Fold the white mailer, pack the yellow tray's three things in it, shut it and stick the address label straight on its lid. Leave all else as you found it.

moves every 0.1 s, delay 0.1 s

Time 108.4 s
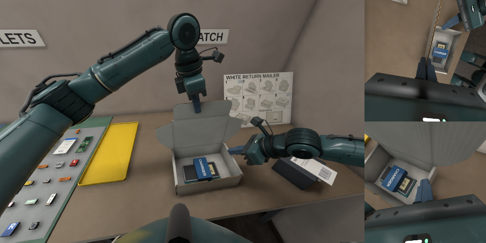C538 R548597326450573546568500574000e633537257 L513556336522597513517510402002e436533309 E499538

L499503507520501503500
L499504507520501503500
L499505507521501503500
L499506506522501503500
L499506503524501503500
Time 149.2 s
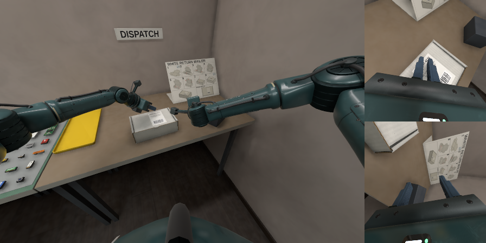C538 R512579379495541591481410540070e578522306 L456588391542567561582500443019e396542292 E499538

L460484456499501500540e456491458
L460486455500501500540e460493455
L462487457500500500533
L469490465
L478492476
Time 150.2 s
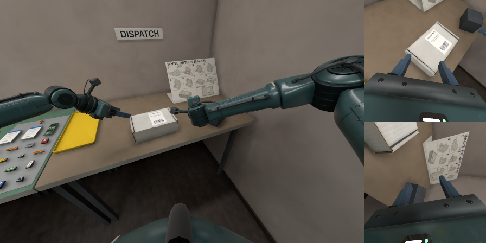C538 R512579379495541591481410540070e578522306 L433579365543567561582500443070e375538266 E499538

hold
hold
hold
hold
hold
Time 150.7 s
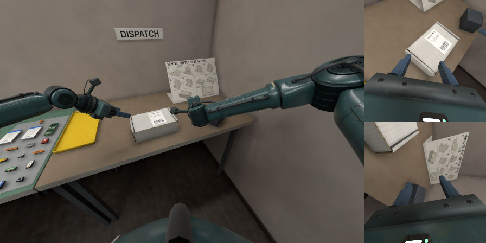C538 R512579379495541591481410540070e578522306 L433579365543567561582500443070e375538266 E499538

done
